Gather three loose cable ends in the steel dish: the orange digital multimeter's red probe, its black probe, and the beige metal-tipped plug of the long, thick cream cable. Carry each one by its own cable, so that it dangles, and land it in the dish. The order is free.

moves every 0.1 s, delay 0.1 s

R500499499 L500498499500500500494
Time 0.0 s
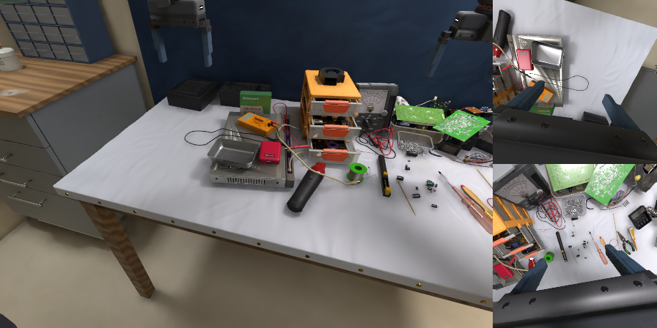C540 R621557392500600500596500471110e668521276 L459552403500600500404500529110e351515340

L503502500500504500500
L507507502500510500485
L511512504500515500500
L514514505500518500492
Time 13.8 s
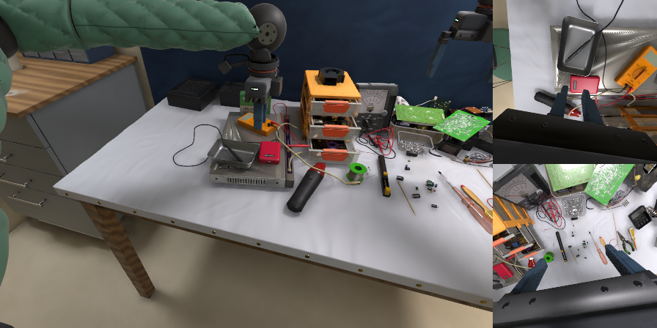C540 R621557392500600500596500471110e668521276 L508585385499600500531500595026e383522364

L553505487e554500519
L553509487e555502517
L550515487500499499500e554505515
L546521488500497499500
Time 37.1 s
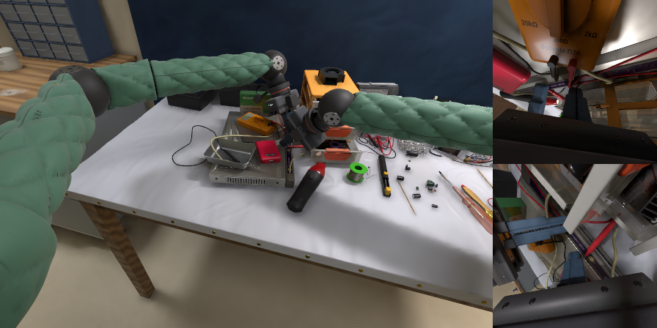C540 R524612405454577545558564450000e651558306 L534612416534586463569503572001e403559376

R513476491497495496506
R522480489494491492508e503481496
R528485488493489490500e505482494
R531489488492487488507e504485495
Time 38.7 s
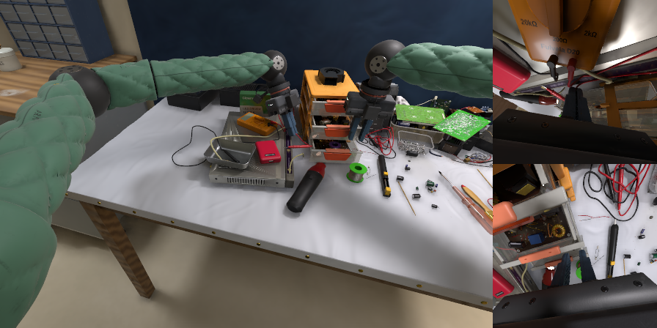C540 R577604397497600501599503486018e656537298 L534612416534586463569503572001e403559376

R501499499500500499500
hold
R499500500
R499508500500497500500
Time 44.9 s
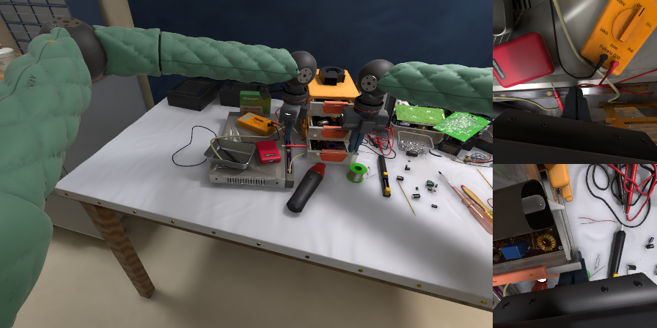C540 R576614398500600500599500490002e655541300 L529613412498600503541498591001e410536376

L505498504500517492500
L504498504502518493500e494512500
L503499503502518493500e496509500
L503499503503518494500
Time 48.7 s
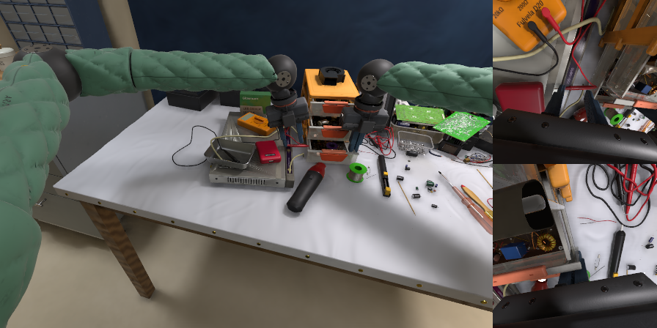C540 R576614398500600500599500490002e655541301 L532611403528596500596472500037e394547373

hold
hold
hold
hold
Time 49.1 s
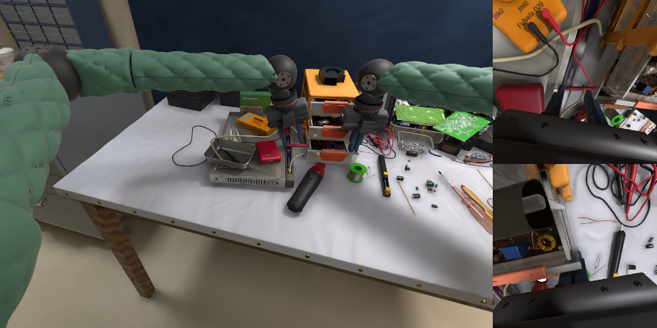C540 R576614398500600500599500490002e655541301 L532611403527596500596473499037e394548373

hold
hold
hold
hold
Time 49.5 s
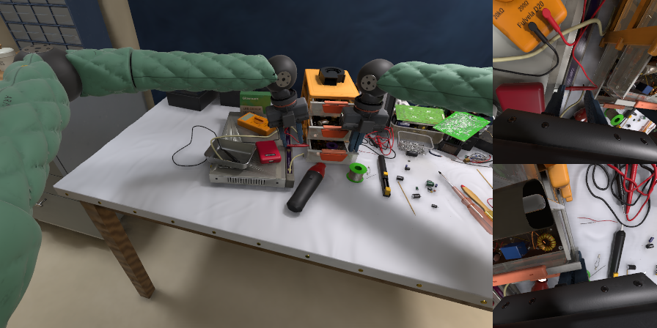C540 R576614398500600500599500490002e655542301 L532611403527596500596473499037e394548373

hold
hold
hold
hold
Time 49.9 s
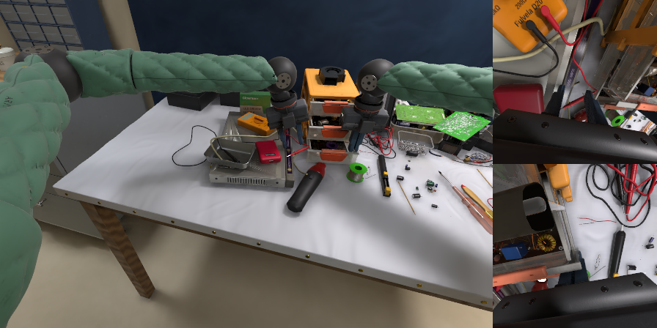C540 R576614398500600500599500490002e655541300 L532612403528596500596472500037e394548373

hold
L501489500500499500497
L501482502499496500495
L500482505498490500500
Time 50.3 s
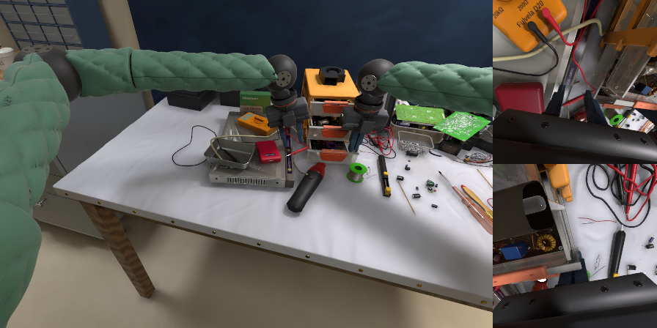C540 R576614398500600500599500490002e655541300 L532610403528596500596472501032e394548373

L499490507497485500497
L498495508496482501500e507496502
L498498508496481501497
L499498508496480501500
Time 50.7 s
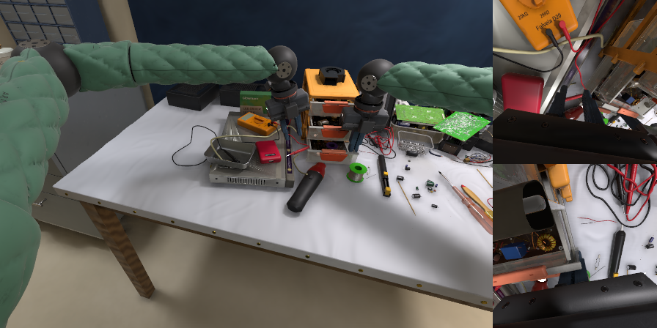C540 R576614398500600500599500490002e655541300 L532606406527596501594474523026e395545373

L498499507496481500497
L498499507496481500500
L498499508496481500497
L499500508496481501500e509500503
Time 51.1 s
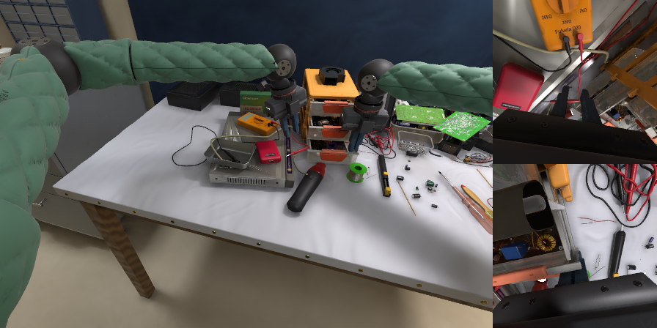C540 R576614398500600500599500490002e655541300 L531606409526596503584476549020e395544373

L498499508496481501497e509500503
L498500507496482500500e509501503
L499502507496483500500e508503503
L501508506497487500500e510507504
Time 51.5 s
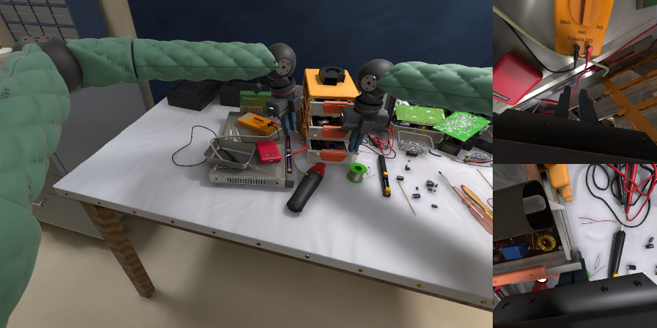C540 R576614398500600500599500490002e655541300 L530607413525597503568480571017e396543373

L502514504498492500500e509511504
L502514501e509511504
L501509500500499500500
hold
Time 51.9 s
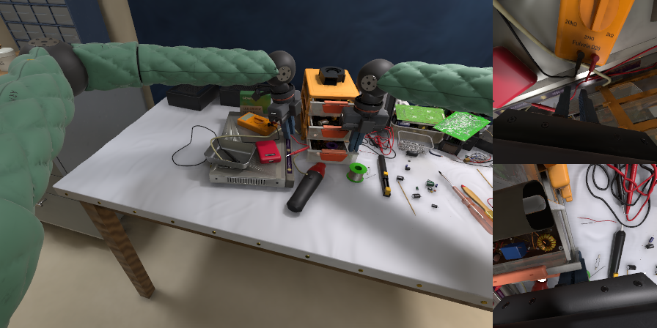C540 R576614398500600500599500490002e655542300 L531612415524597503560482578017e398545374

hold
hold
L500499499500500500483
hold
hold
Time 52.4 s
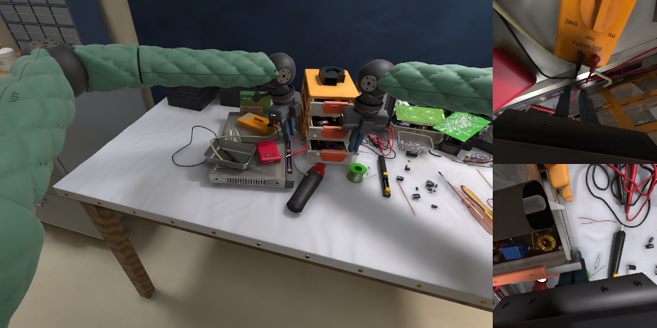C540 R576615398500600500599500490002e655542300 L531613415524597503560482578017e398545374

hold
hold
hold
hold
L500498499
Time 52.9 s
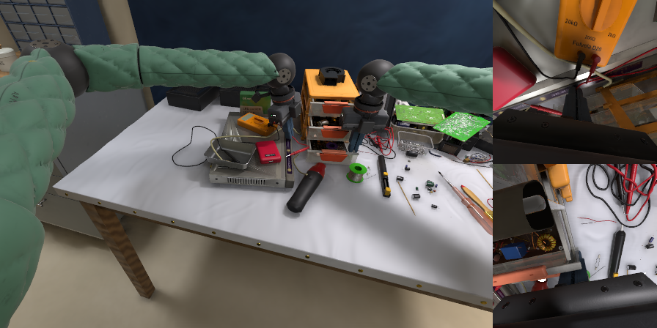C540 R576615398500600500599500490002e655542300 L531613415524597503560482578001e398545374

hold
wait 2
L501495495499496501500
L502490492498492502500
L503486488497488503500
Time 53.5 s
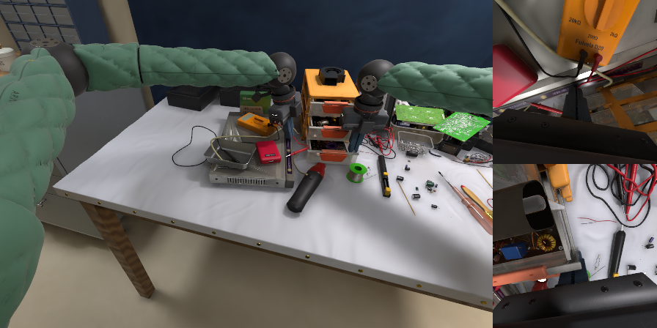C540 R576614398500600500599500490002e655542300 L531612414523597503557484580001e398545374

L503486487496486503500
L505486487496486504500
L506487488497487505500e517488503
L508488488497488505500
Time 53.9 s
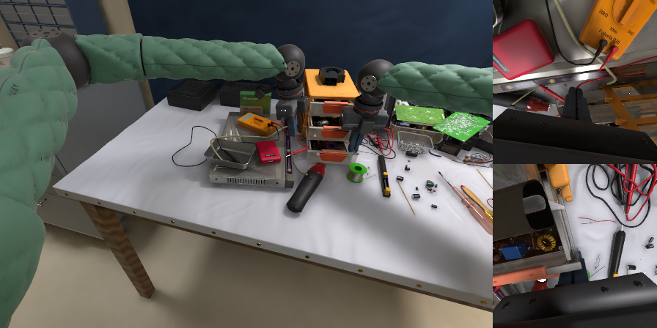C540 R576614398500600500599500490002e655542300 L533607409518598502542490590001e401541374

L509489489497488505500
L509491491498489506500
L509493491499490506500
L510493491499490506500
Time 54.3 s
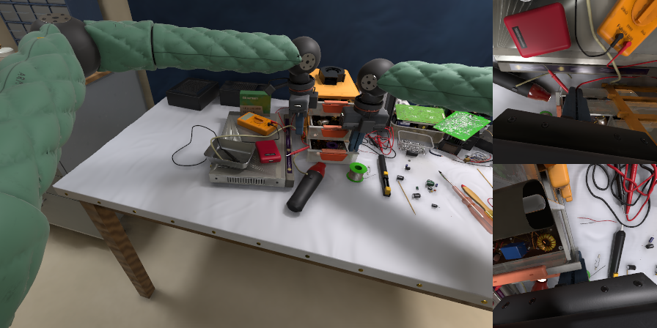C540 R576614398500600500599500490002e655541300 L536603405510600501527496596001e407535375

L510493491499491506500
L510493491499492505500
L508494492499493504500
L504495496499495503500
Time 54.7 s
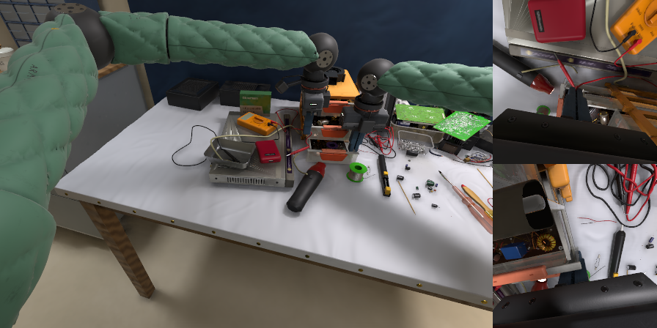C540 R576614398500600500599500490002e655541300 L541601402502600501514499599001e415531376

L501497498
hold
hold
L500497499
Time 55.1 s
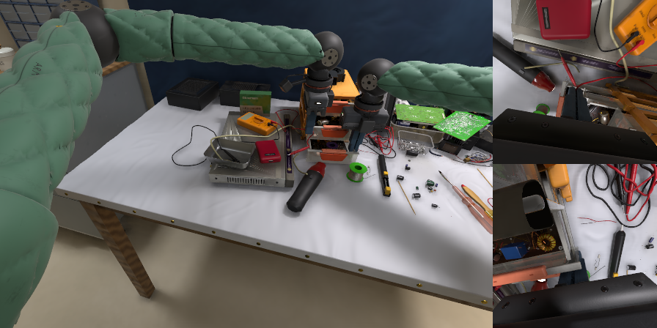C540 R576614398500600500599500490002e655541300 L541600401500600500511500599001e418530376

L500496499
L500496499
L500496499
L500496499
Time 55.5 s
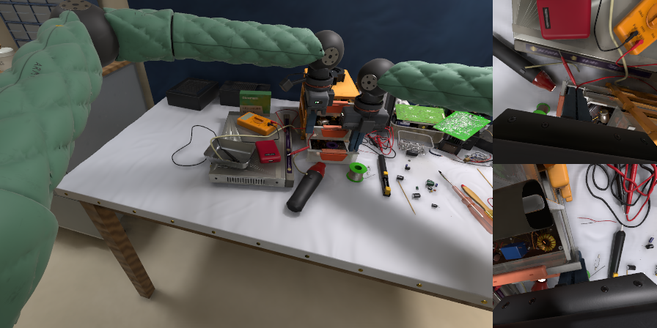C540 R576614398500600500599500490002e655541300 L541599401500600500511500599001e418530376

L500495499
L499495499
L500495499
hold
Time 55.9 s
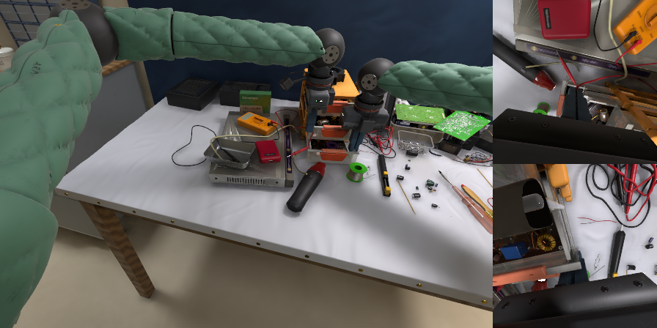C540 R576614398500600500600500490002e655541300 L541599401500600500511500599001e418529376

hold
hold
L496502500500501499500e500504501
L493507502501503497500
L489509506501507495500
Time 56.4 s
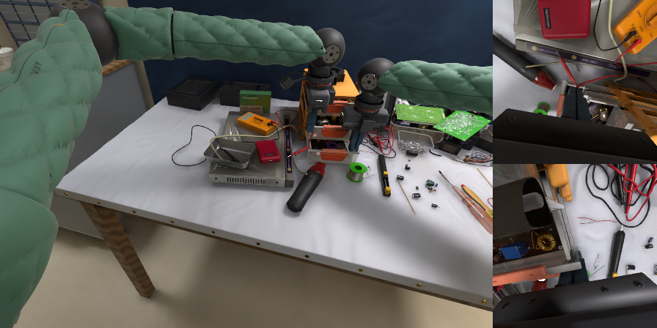C540 R576614398500600499600500490002e655541300 L541599401500600500512500599001e418529376

L486510509501511493500
L484508511502514492500
L485509511503515491500
L487510512503516492500
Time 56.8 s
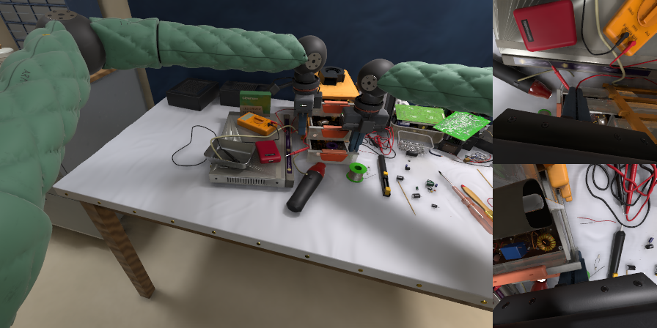C540 R576614398500600500600500490002e655541300 L536603405509600501526497597001e409534376

L489511513503516493500e486519499
L492513514504517494500e489516499
L494513514505516495500e493517500
L496512512504514497500
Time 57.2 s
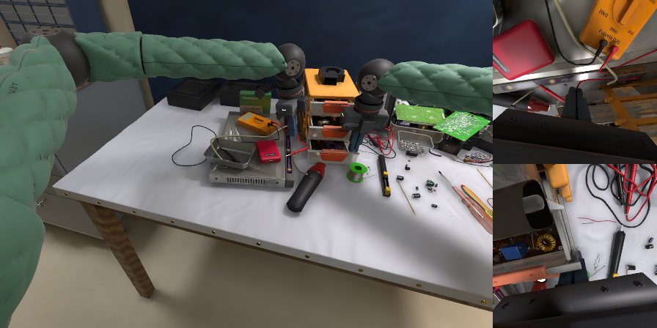C540 R576614398500600500600500490002e655541300 L532608410520598502547489588001e400540374

L497509510504511498513
L499504505502507498500
hold
hold
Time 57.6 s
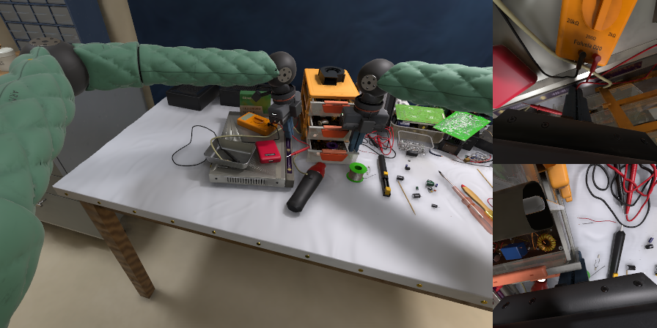C540 R576614398500600500599500490002e655541300 L531613415524597503560483578009e398545374

L501497498
L503490495
L506483490499499499500
L512486484496495495500
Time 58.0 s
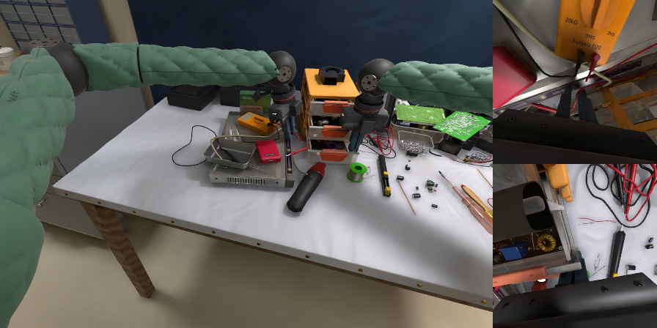C540 R576614398500600500599500490002e655541300 L531611414524597503560482578014e398545374

L516495481492492492500
L515501482491492491500e502515502
L513502484492494492500
L508500490496496495500
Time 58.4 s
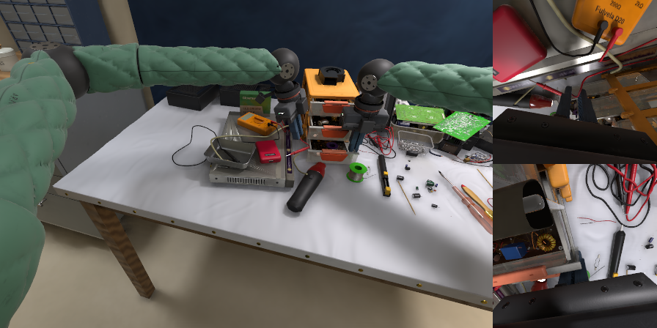C540 R576614398500600500599500490002e655541300 L537609408533594497551485584014e397547374

hold
hold
hold
L496491495500501500500
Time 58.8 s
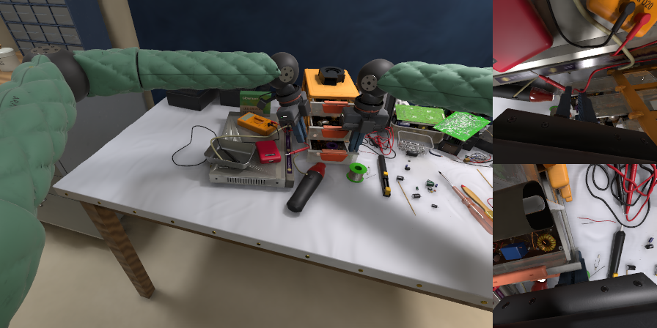C540 R576614398500600500599500490002e655541300 L539609405537593495548486587014e397548374

L492484491501502501505
L491483489505507502500
L492490489509511504511
R499500498 L494496491510514505500e505493501
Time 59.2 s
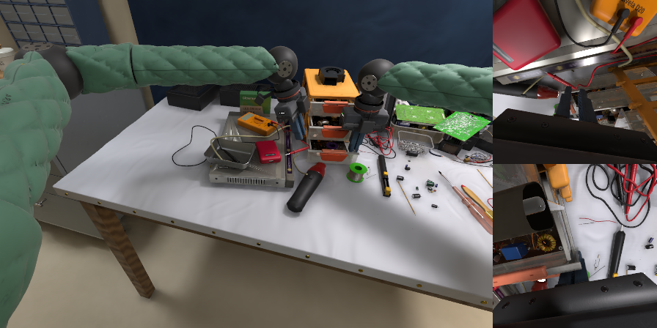C540 R576614398500600500599500490002e655541300 L537605403536593496552484584017e395546373

R498500498500501500500 L494498491511515505505e506492501
R496500498 L494499492511515505500
R496499498500501500500 L494499492512515505505
R496499498 L494500492512515506500
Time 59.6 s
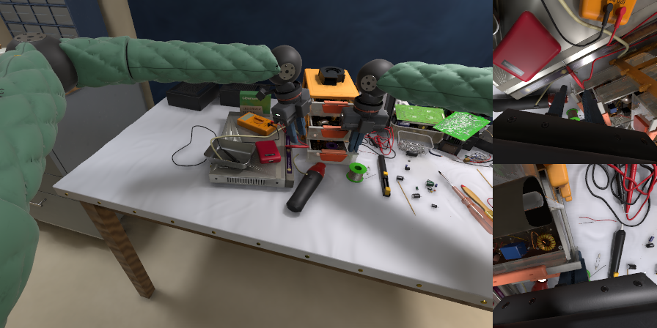C540 R576614398500600500599500489002e655541301 L534604399529596504569476568030e394542373

R496499498500501500500 L494502490511514505500
R495500498 L494506490507510504500
R496500498 L493510491504506502500
R497500499500500500500 L496508494
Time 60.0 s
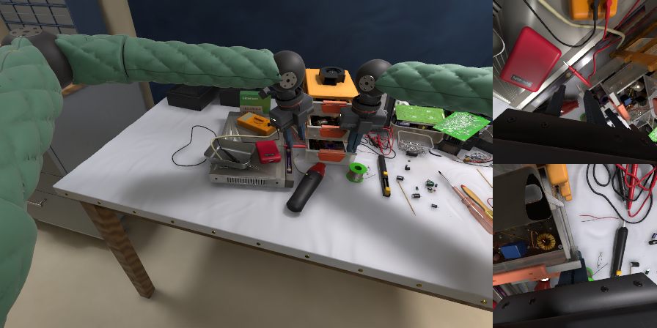C540 R574614397500600500599500487002e654541301 L532605396524596513582473550035e394540372

L498503497
hold
R499500499
hold
R500500499 L500496504500502500500
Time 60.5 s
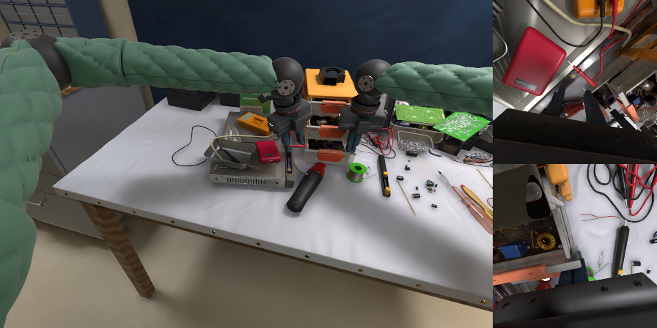C540 R574614397500600500599500486002e654541301 L531608395524596514583472548035e393541372

R501500499500498500500 L500493508500506500500e503499501
R502500498 L500495509500511500500
R503500498500498500500 L500498508500515500500
R503500499500498500500 L501500507500518500500
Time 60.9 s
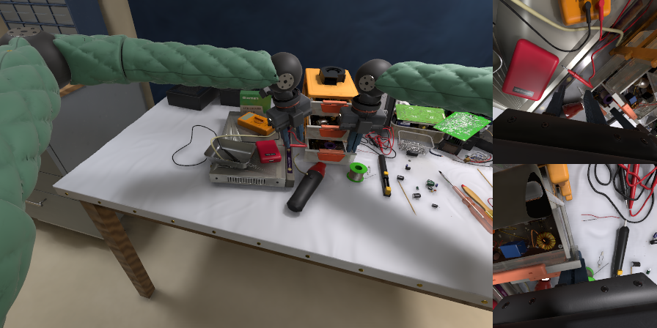C540 R574614397500600500599500487002e655541301 L531606398525596511588473539035e393540372

R503500499 L501501506500519500500
R503500499500499500500 L501501506501519500500
L501500506501518500500
L501500506500516500500e506506503
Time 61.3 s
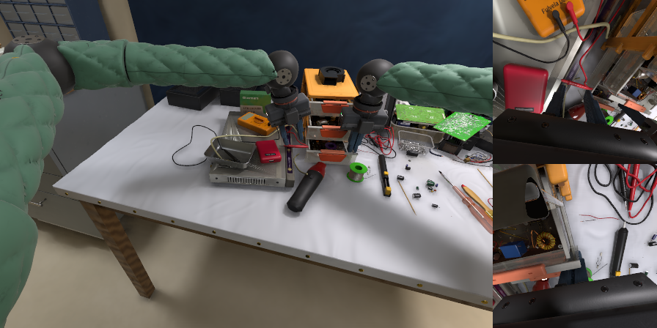C540 R575614397500600500599500489002e655542300 L531607401527596504595472514035e393543372

L500501504500513500500
L500499502500507500500
L500499500
hold
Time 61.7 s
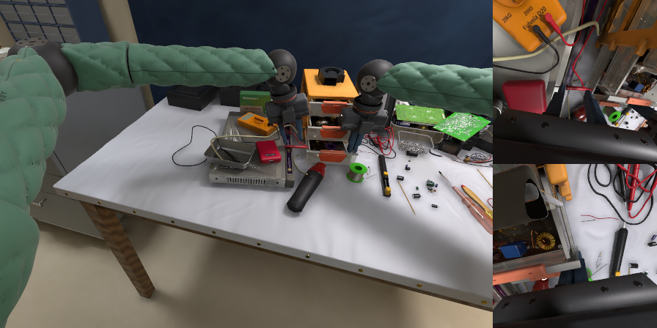C540 R575614397500600500599500489002e655542300 L531608403527596500596473499035e394544373

L500499498500500500500
L500499498
L499502497
L498506495
L498507495
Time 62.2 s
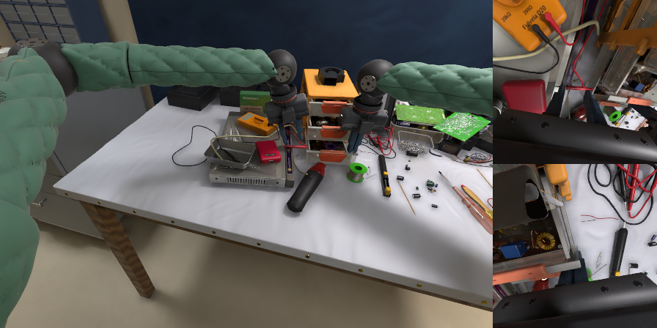C540 R575614397500600500599500489002e655542300 L531608402528596500596472499035e394545373

L499505497
L499503499
L500502499
L500502499
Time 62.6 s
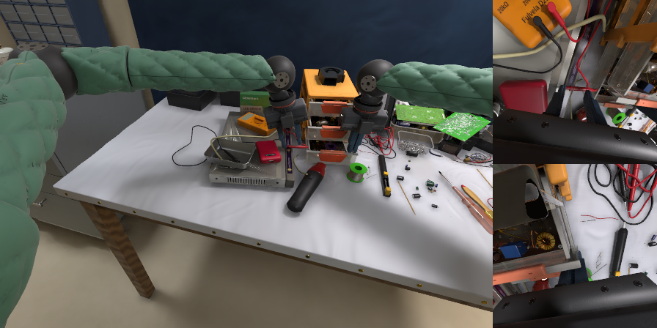C540 R575614397500600500599500489002e655542300 L531611401528596500596472499034e393546372

hold
L500500500
hold
L500496499
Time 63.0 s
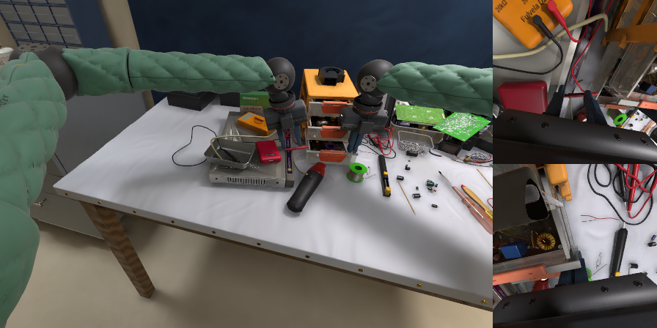C540 R575614397500600500599500489002e655542300 L531612401527596499596473499035e393547373

hold
hold
hold
L499488499
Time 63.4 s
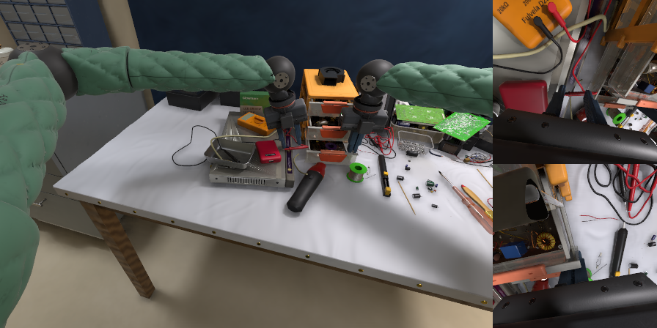C540 R575614397500600500599500489002e655542300 L531611401528596500596472499035e393546372

L498479500500499500500
L498477502498494501500
L499484503496489503495e508490502
L499489505495484504500
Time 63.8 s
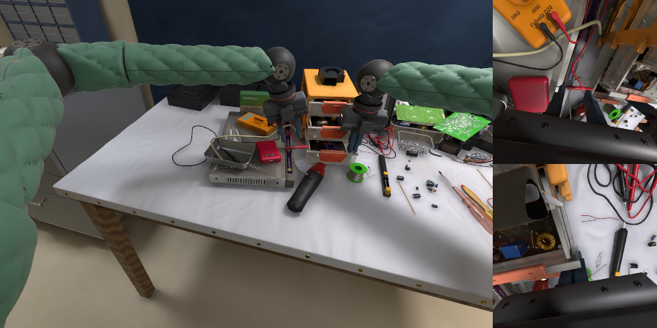C540 R575614397500600500599500489002e655542300 L530605402527596500596473503035e392544372

L499493505494483504492
L499496505493482504500
L499497505493482505497
L499497505494482505500
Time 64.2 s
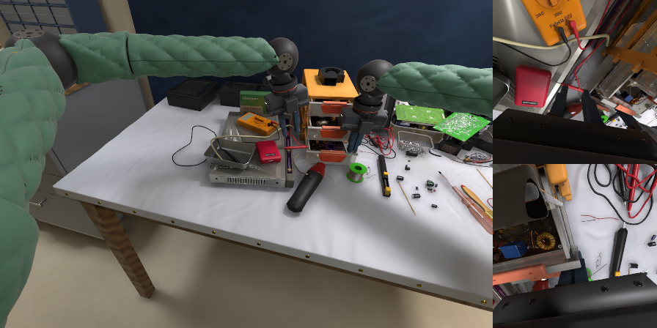C540 R575614397500600500599500489002e655542300 L529603404522597497594480527027e395540373

L499497505494482504496e514497504
L500497505494482504500
L500497505494483504500
L499498504495484504500
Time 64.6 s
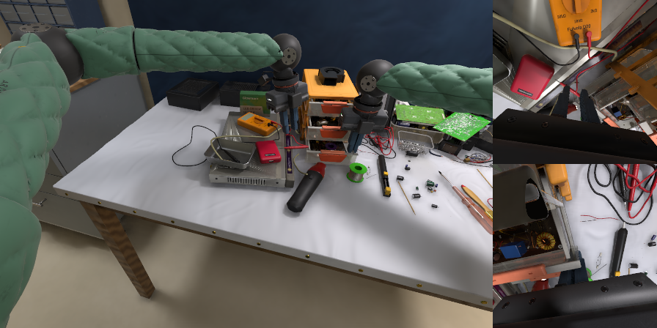C540 R575614397500600500599500489002e655542300 L529602407517598493584489553020e399538373

L499497503496487504500
L499497501498492502500
L500498500499497501497
L500499499500499500497
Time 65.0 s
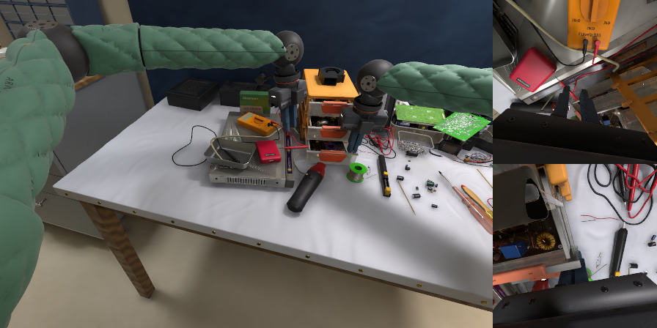C540 R575614397500600500599500489002e655542300 L529601408514598490574496567020e401537374

L501499499500500500497
L500499499
hold
hold
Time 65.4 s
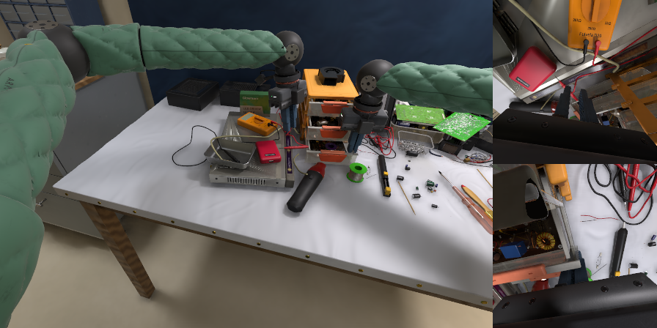C540 R575614397500600500599500489002e655542300 L529602408514598490573497568017e401537374

L501505499499500500500
L502512499498501499500e509510504
L502516499497501499500
L501514499
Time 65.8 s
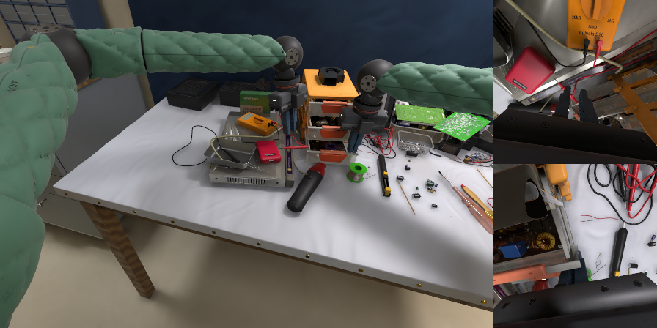C540 R575614397500600500599500489002e655542300 L529605408515598487574498568017e402539374

L500510499498500500500
L500505499
hold
hold
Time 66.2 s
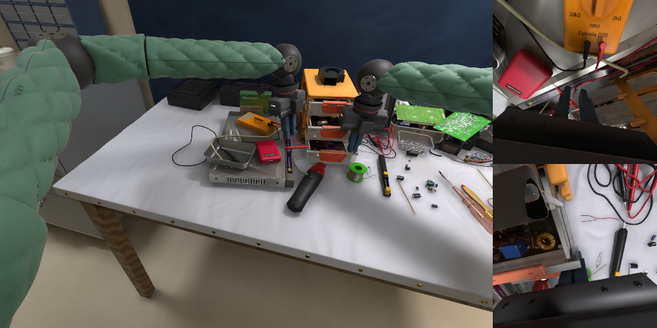C540 R575614397500600500599500489002e655542300 L530609408515598485574499567017e402541375

L500498499501500500483
hold
hold
hold
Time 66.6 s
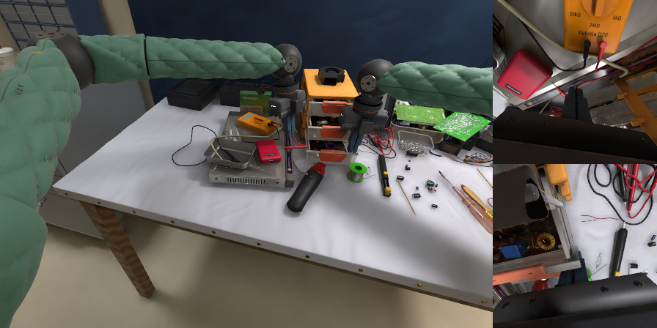C540 R575614397500600500599500489002e655542300 L530609408515598486574499567001e402541375

hold
hold
L501496497501496501500
L502493495502491502500
L503490493503487503500
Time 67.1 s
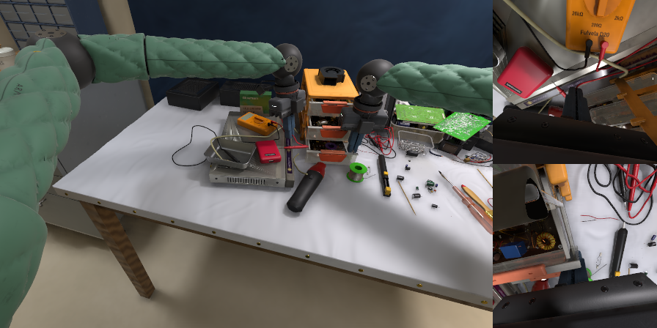C540 R575614397500600500599500489002e655542300 L530608408514598487571499570001e402541375

L504489493503485504500e510488501
L505488492504483505500e513484501
L505488493504483505500e516487502
L506490493503484506500e516489502
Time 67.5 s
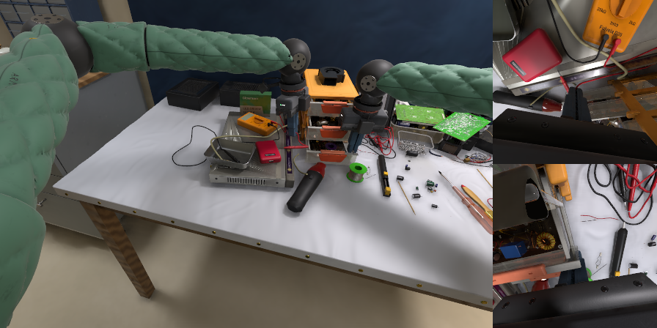C540 R575614397500600500599500489002e655542300 L531605405511599495554499584001e404535374

L507491493502485506500e521489503
L507491493502486506500
L506491494501487505500
L505492495501491504500
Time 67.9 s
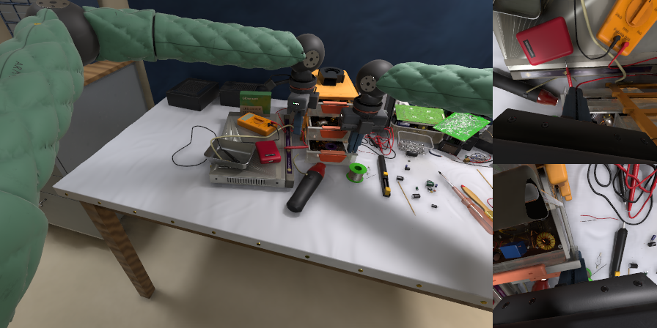C540 R575614397500600500599500489002e655542300 L534601403503600499535500594001e409529375

L503492498501495502500
L501493499500498501500
L501494499
hold
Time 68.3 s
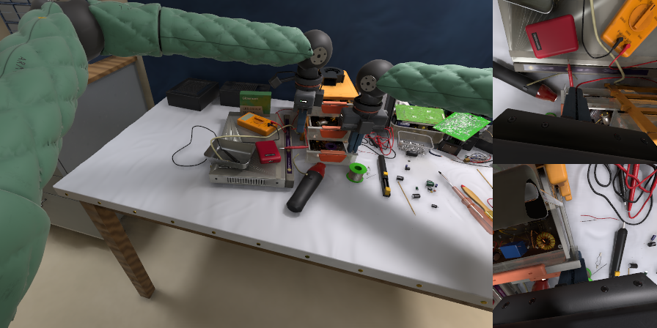C540 R575614397500600500599500490002e655542300 L535599402500600500528500596001e413526375

hold
hold
hold
hold
